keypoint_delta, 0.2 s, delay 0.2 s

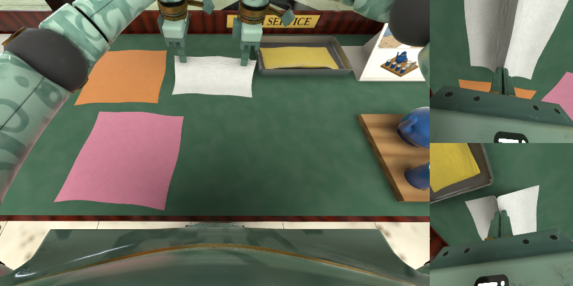R 93 339 465, 1 100 3, -5 3 -100, 2. L -101 335 476, -1 100 5, -6 5 -100, 2. Base. Head 0 63. Camera 1219, 0 89 45, 100 0 0

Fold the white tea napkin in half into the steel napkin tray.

R500444494500497517499500508 L501442494498500507498497515 B500500500
